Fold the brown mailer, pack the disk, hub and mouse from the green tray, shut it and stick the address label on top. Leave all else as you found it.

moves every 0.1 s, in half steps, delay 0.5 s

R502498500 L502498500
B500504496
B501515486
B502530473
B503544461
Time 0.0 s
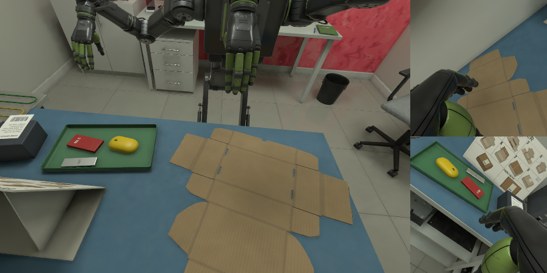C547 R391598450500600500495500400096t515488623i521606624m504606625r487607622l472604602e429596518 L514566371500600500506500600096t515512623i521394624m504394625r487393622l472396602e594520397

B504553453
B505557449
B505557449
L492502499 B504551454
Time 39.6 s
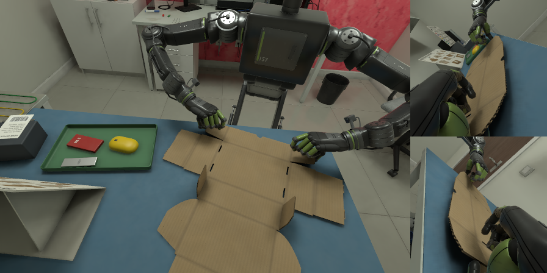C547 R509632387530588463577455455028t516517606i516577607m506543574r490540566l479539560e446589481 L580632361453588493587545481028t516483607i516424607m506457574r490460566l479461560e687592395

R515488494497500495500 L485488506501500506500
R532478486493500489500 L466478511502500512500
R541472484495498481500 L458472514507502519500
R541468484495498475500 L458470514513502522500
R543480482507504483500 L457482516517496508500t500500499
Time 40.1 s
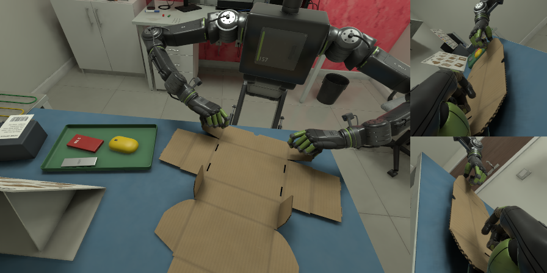C547 R511630386532587462576453455028t516517606i516577607m506543574r490540566l479539560e446589480 L578630362452587494587547482027t516483607i516424607m506457574r490460566l479461560e686591394

R546496478521510495500 L451496515518490490500
R558508478528514500500t502505499r500499500e500460429 L443508520521486483500
R562518479531518498500t505510497e503448422 L438518523523480481500t505490497e455460449
R559522480527522494500t509516496e509452424 L440522524524478485500t509485495e454462453
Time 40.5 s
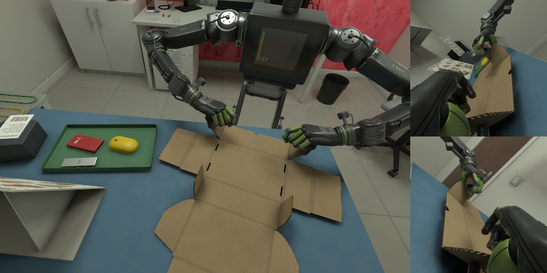C547 R519624382543581460570442458028t516517607i516577607m506543574r490541566l479539560e447594476 L569625364441581499580558484027t516483607i516424607m506457574r490460566l479461560e683595392

R555526482526524490500t513522493r500498499l500499499e514474433 L444524524525476492500t513478492r500502499e453470459
R549532483524526485500t516527491r500497499e515512450 L449528521529472496500t515474489l500501499e456480465
R543546482525530479500t522528491 L455544518535470499500t519470490r499503499
R496500497496494499500t526526493i499503503e497498508 L503500496497506504500t524470488e505506505
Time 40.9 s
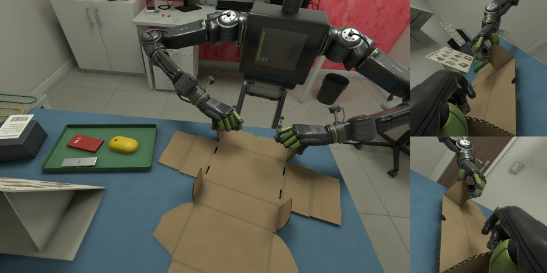C547 R524627378537589472566454440045t506500611i516577607m506543574r490542567l479540561e447585465 L563627364454589504589546500043t506498611i516424607m506457574r490458567l479461560e677589385

Rt531527493r499496499 Lt529470488l499502500
R499498494t528524491 Lt527474487l499502500
Rt523523489 Lt523476486l499502501
Rt522522489r500496498 Lt522477486r500503500
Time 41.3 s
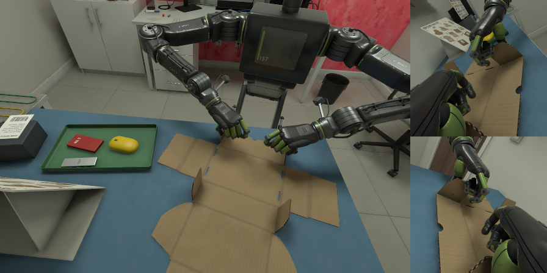C547 R528629377531593481557466425051t493494611i516577607m506543574r490542567l479540559e448580457 L559630366464593507592535518050t494505611i516424607m506457574r490458566l480459559e672582379

R522504499498506484500t522523488
hold
R520504499t518518495i501497497r500497498 L480502515t520476486l500499501
R505502505493498489500t512519497i501495499m500500499r500499498l500500499 L495500509502504512500
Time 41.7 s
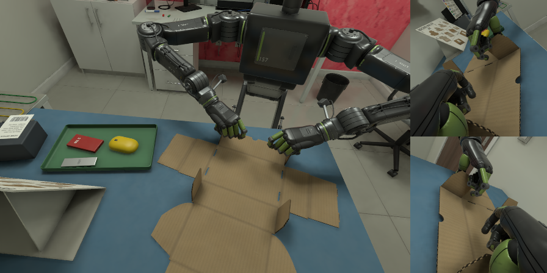C547 R524629377527595481564468430046t506501613i515580610m506543574r489541567l479539560e448579458 L562629363466594503594533509042t507498612i516424607m506457574r490459566l479461559e673582380

R488502510485486492500t509518498m500500498r500500497 L514498504494514513500r500503500
R474502514479482493500t508517497i500498501m500500498l500501498 L527496498490516515500t514477485l500499500
R469502518477484495500t506516497m500500498 L531494496490516515500t505485487
R465502521476486497500 L539498495488514514500t500493491r500503503
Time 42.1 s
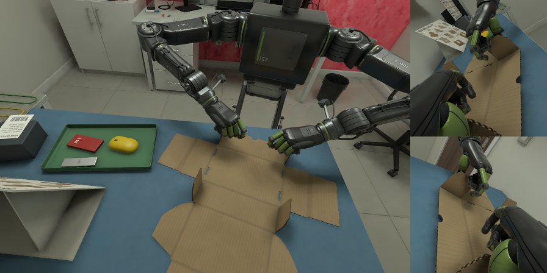C547 R524629377527594481564468431046t506500613i515580610m506543574r490541567l479539560e448579458 L562629363466594503594534508043t509498613i516424607m506457574r490459566l478462559e674582380

R460504525476490497500m500500499r500499498l501500499 L546502490486510514500t497498496l501500500
R458504524480496497500t502508495i501496497m500500498 L550504489488504512500t497503499r500501502
R458504522486500496500t501501496i500502499m500500503r500500502l500500502 L548504489492502511500t496506501r501500501
R472502514492500497500r500500502l500500502 L531504492497500508500t496508502
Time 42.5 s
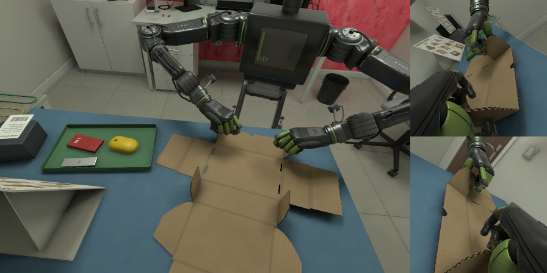C547 R519628379530592476573462443038t513506614i516575609m506543572r489542565l478539558e447582464 L567629362461592501592539493022t529477604i516424607m506457574r490461563l478461560e677585383

R489502505t500498499 L511502495t494509503r500499501
Ri500501500r500499501l500500501 Lt494509504r499497499
L500498500t493507503
R502496500 L499496504t495504502r500499500
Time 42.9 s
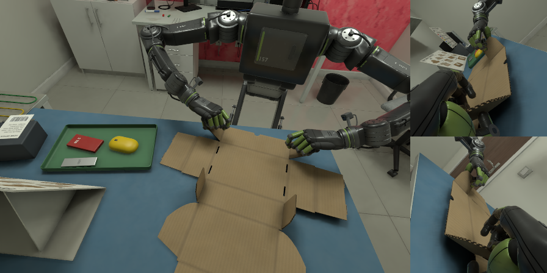C547 R510629384533587463576452455024t516519608i517573607m506543571r490541564l479539557e446587478 L578629360451587495586547481017t526472600i516424607m506457574r490463567l479461560e685589392

R513488496495498493500 L490488513499496506500t497502501r500499500
R526480488490496486500e502510486 L479480521500492516500
R533476484490496482500 L469476522503494521500
R536474485492498483500 L464476515505498519500
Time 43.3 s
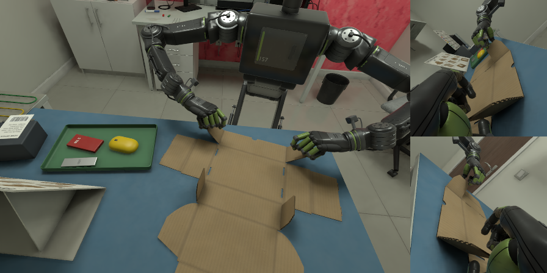C547 R508629385534586462576451456028t516517607i516577608m506543574r490540566l478539559e446587479 L579629359450586495585549482025t519481606i516424607m506457574r490460566l479461560e686590393

R540480486500498486500 L460480514510502512500
R542486486508496489500 L458486514514502504500e475502474
R527492492507498495500 L472492510508502499500
hold
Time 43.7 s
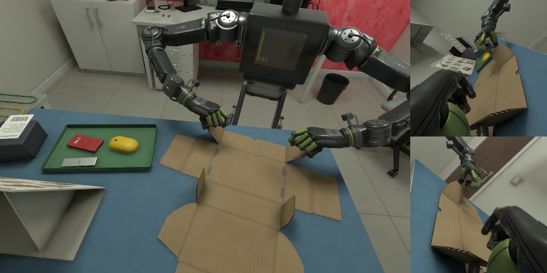C547 R513626382541581459572443461028t516517607i516577608m506543574r490540566l478539559e446589476 L574626362442581493581557485027t516483607i516424607m506457574r490460566l479461560e687591394

hold
hold
hold
R520506491514506504500 L479506505508492489500
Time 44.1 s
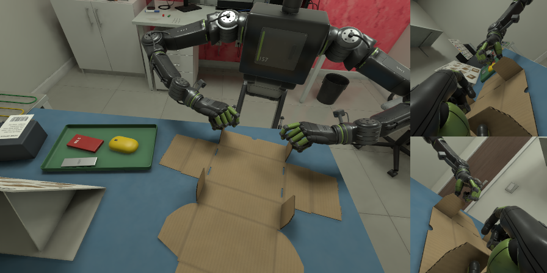C547 R521623379548579462568439460028t516517607i516577608m506543574r490540566l478539559e447591471 L566623364438579500578561489027t516483607i516424607m506457574r490460566l479461560e682592390

R537514483527514508500 L460514508515486478500
R537520481531518508500t500500499 L456518508520482477500
R531524482529520506500 L463522507521478479500t501500499
R526526486528522502500t499500499 L469526506523478483500e454426457
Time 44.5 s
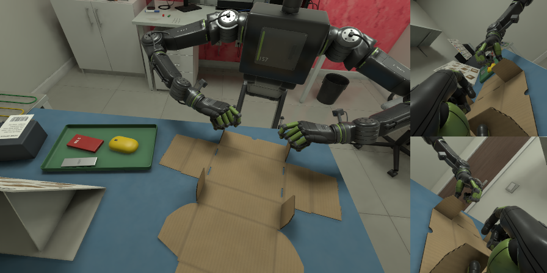C547 R521623379548579462568439460028t516517607i516577608m506543574r490540566l478539559e447591471 L566623365439579500578561489027t516483607i516424607m506457574r490460566l479461560e682592390

R522526489527522498500 L473526506522478487500
R513524492523520497500 L477524509520482491500
R505522495517516496500 L492518503515486494500e419384474
R504518499513514496500t500499500 L501516494513486494500t499501500e429408486
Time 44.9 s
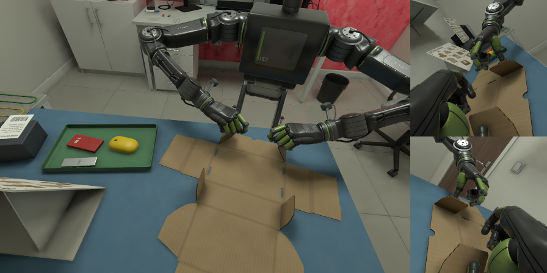C547 R528627376541587473566451443028t516517606i516577608m506543574r490540566l478539559e447584462 L559627366451587504587549504027t516483607i516424607m506457574r490460566l479461560e677585383

R502516498512512498500 L501514492511486493500e451450493
R502508498 L500512498507490495500e475484494
R502504500502504500500 Le490492499
Rt501499500
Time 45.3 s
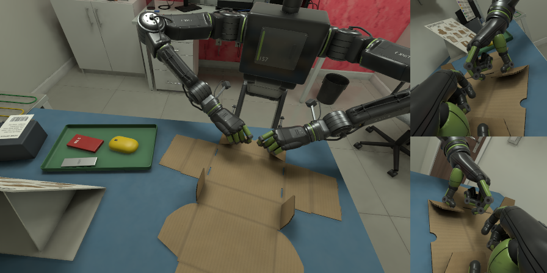C547 R532633373540590483554462425027t516518606i516577608m506543574r490540566l478539559e452565446 L553633368457590512589539524027t517482606i516424607m506457574r490460566l479461560e659560373

R502498502
hold
hold
R486480510493490509500 L516480502490510499500
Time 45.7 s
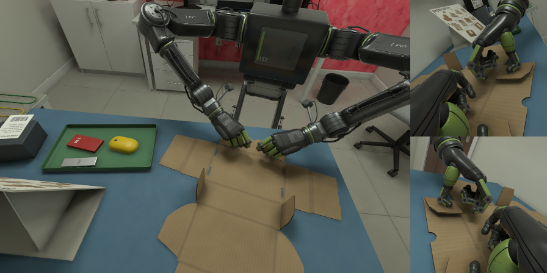C547 R532635373540590486549466420028t516517606i516577608m506543574r490540566l478539559e456559442 L553635367459590514588534533027t516483606i516424607m506457574r490460566l479461560e653553372

R471460518487480518500 L533460499479520495500t500501500
R463450521485476522500 L544452492473522492500
R450456523482474524500 L559456484471524490500
R425464528482472526500 L578464477469530488500
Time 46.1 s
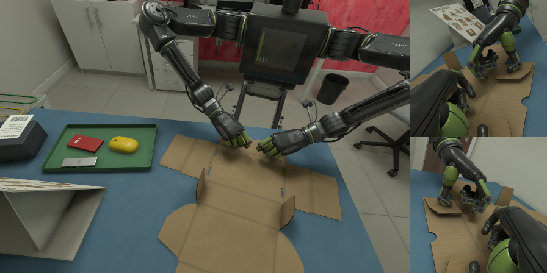C547 R532635373540590486548466420028t516517607i516577608m506543574r490540566l478539559e457558441 L553636367460590514588534533027t516483606i516424607m506457574r490460566l479461560e652553372

R406466525486472526500e479524574 L590468462471528488500t500499500
R397460512493478521500e488504555 L589460446481522489500
R394466495498484516500e493500533 L582468433490516488500
R391494484500488514500e499504510 L576494420492512487500
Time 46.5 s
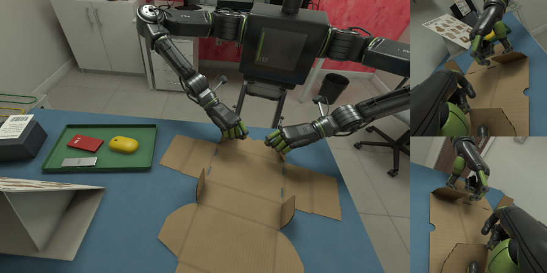C547 R523627377528594481566467433028t517517607i516577608m506543574r490540566l478539559e449566456 L563627364466594502594533512028t516483607i516424607m506457574r490460566l479461560e672566379

R388520478500488514500 L573518413492512487500
R391534474502488516500 L571536415492512487500
R405550474500490512500 L560550422491510491500
R429578474 L542578435
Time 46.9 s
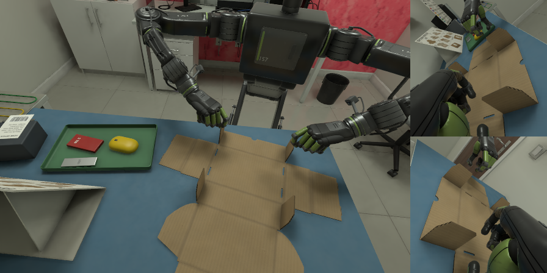C547 R504620380516596477580474447028t517517607i516577608m506543574r490540566l478539559e446569467 L580620355473596492596527492027t516482607i516424607m506457574r490460566l479461560e682570387

R456584480e507528467 L523584455e473528478
R481562491 L509562479
R496532499 L505532497
R502512502t499500500 L501510504
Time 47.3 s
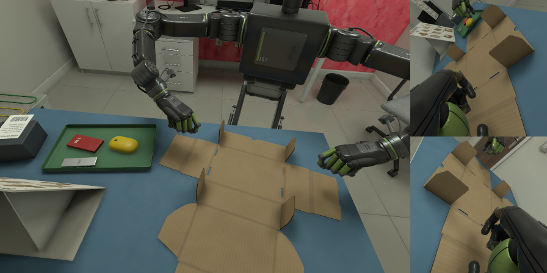C547 R477627375508597479588483455028t517517607i516577608m506543574r490540566l478539559e446572465 L598627334481597488597517481027t516482607i516424607m506457574r490460566l479461560e681574385

Lt501501500
R502510502 L500506502
Rt501499501 Lt502502500
R506508501502500502500 L495506503500500498500
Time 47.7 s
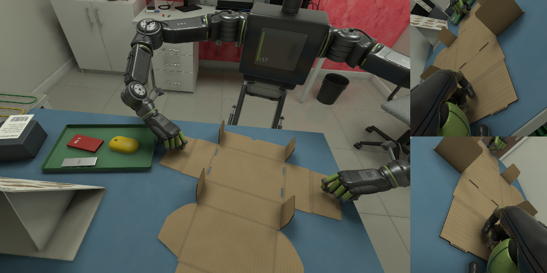C547 R471640371507597479588484455028t516518606i516577608m506543574r490540566l478539559e447577461 L600640327481597488597516480026t515482606i516424607m506457574r490460566l479461560e677578383

R514506498503500505500 L487504508501500494500t502503501
R523504495501500504500 L478502511501500494500
R523504493t502499500 L476502511
R519502495 L482502510t502501500
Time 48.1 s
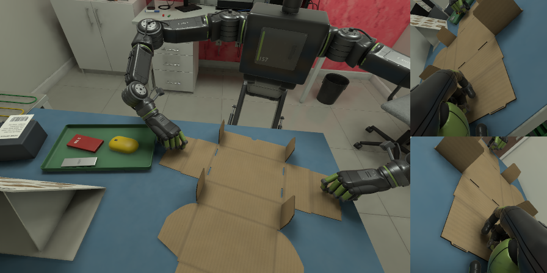C547 R471640372507598479588484455027t515518606i516577608m506543574r490540566l478539559e447577460 L601640327482597487597516480026t515481606i516424607m506457574r490460566l479461560e677578382

R514500500500500498500 L491500507
R512492502499500496500 L493492507501500504500t502499499
R510478501495500491500t502502500 L493476507499500510500t501498499
R510460499490500484500t502503499 L493458507499498518500
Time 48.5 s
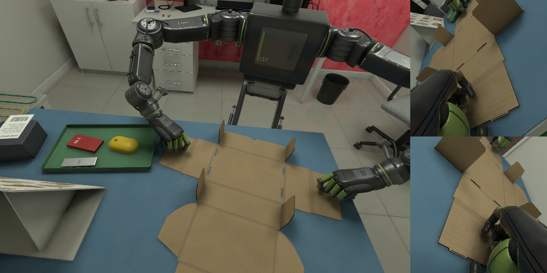C547 R474640370503598480588488454028t516517607i516577608m506543574r490540566l478539559e447576459 L597640329485598487597512480029t516484607i516424607m506457574r490460566l479461560e675577381

R516446500485500476500t501504498 L489446508504498529500t500496498
R516450498485500476500t500505497 L484452510506500527500
R514472498492500485500t500505497 L487474508504500517500t500495498
Rt500505498
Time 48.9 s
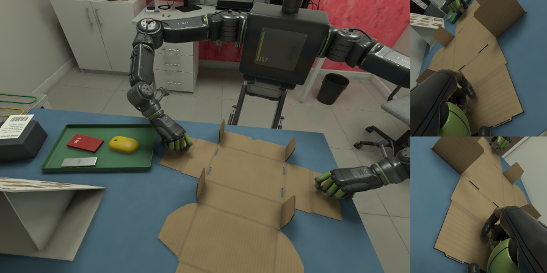C547 R475639370504598480588487455031t516514608i516577608m506543574r490540566l478539559e447576459 L597640329484598487597513480030t517486608i516424607m506457574r490460566l479461560e675577381

Rt500504498 Lt500496498
hold
R516494498497500492500 L487494506503502507500e496500497
R523480495491500479500 L482482510505502521500t500497499
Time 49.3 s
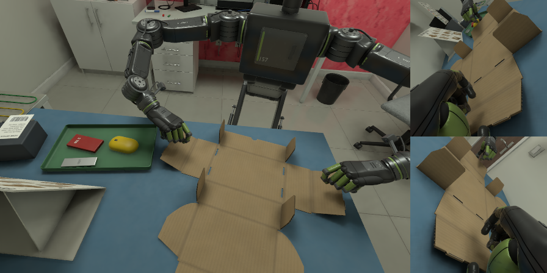C547 R476629370518594470585470457029t516516607i516577608m506543574r490540566l478539559e446578464 L595630329467594488594530482029t517484607i516424607m506457574r490460566l479461560e679579384

R529472494486500470500e500530512 L478472511507502533500
R531472494483500465500e502544514 L476474511509500538500
R525482495486500472500t501500500e503536508 L479480509508500531500e503538508
R514494498492500485500 L485492506504500517500t501500500e501528506
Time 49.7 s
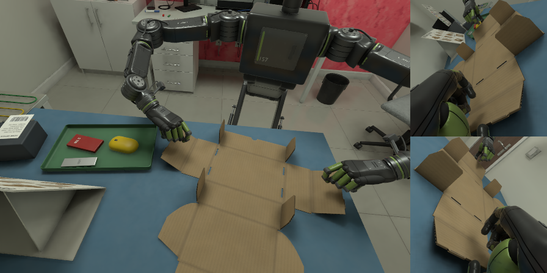C547 R476629370520593470584468457027t516518606i516577608m506543574r490540566l478539559e446578464 L595629329466593489593532482027t516482606i516424607m506457574r490460566l479461560e679579384

R510500499t501497501 Lt500501500
Rt501497501 L495502503t500502501
Rt501497501 Lt500503501
Rt502497501 Lt500503501
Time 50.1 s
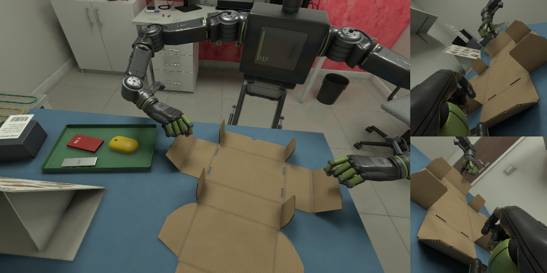C547 R481622368539583460575446461024t515521605i516577608m506543574r490540566l478539559e446584466 L591622331445583493583554483024t516480605i516424607m506457574r490460566l479461560e680584386

Rt502497501
Rt502497501 Lt500502501
hold
hold
